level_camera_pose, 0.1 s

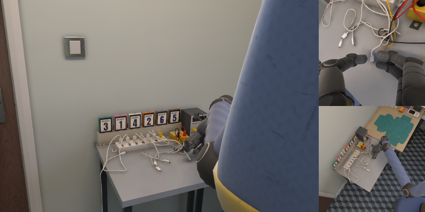R 154 560 1076, -52 86 1, 58 34 74, 21, tips 0 -23 158, 15 21 160, -15 21 160. Base. Camera 602, 1 31 95, 100 -4 0
R539640519448586501558534574021t500500500i500500500m500500500 B500500500

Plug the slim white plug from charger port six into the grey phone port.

R537643519448586501558534574021i500499500
